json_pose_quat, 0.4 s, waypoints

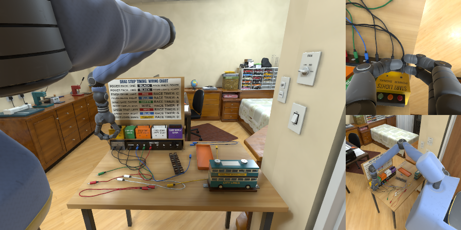R 782 -66 122, 6 -1 -100, 1 100 -1, 3, tips 0 -14 159, 15 10 160, -15 13 161. Base. Camera -121 -425 556, 95 -4 -31, -5 -100 -2
{"arm": {"position": [0.782, -0.066, 0.122], "rotation": [0.031, 0.003, 1.000, -0.003], "gripper": 0.003, "thumb": [0.000, -0.014, 0.159], "index": [0.015, 0.010, 0.160], "middle": [-0.015, 0.013, 0.161]}, "base": [0.000, 0.000, 0.000]}

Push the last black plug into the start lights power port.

{"arm": {"position": [0.782, -0.063, 0.117], "rotation": [0.034, -0.001, 0.999, 0.000], "gripper": 0.000, "thumb": [0.000, -0.002, 0.151], "index": [0.015, 0.001, 0.155], "middle": [-0.015, 0.002, 0.155]}}
